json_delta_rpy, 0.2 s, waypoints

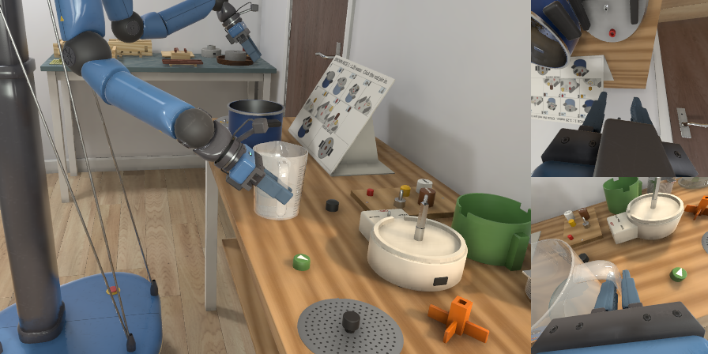R 488 -497 86, 79 -14 -59, -18 -98 0, 13. L 596 318 241, 59 -18 -79, 30 95 1, 45. Base. Camera 226 -1372 488, 23 90 -37, 97 -23 5

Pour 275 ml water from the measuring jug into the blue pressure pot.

{"right": {"position": {"x": -0.1, "y": 3.3, "z": 29.1}, "rotation": {"roll": -0.1, "pitch": -0.2, "yaw": -0.1}, "grip": 0.00}, "left": {"position": {"x": -0.4, "y": 0.4, "z": 0.2}, "rotation": {"roll": -0.3, "pitch": 0.1, "yaw": -0.2}}}
